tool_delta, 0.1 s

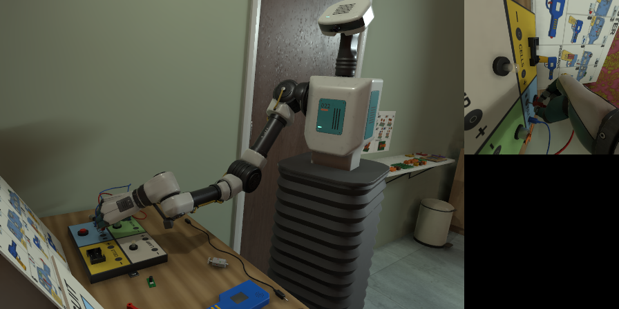R -349 441 874, -62 64 46, -61 -3 -79, 1, tips 16 35 124, 16 57 125, 7 44 64, -10 42 57, -21 41 52. Base. Camera 501, 2 22 97, 100 -7 0

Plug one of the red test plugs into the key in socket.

R503500503500500500499t501507498i501493498m500500500r500500499l500500499 B500500500
